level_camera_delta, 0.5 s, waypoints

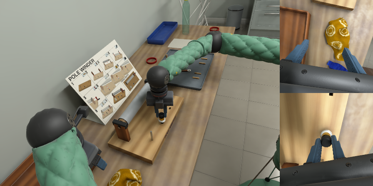R 12 643 617, 0 100 0, 99 0 -14, 24. L -208 475 308, 2 96 28, 88 12 -47, 82. Base. Camera 732, -9 63 77, 99 13 0

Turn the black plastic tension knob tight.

R500500501500500500530 L500500500 B500500500
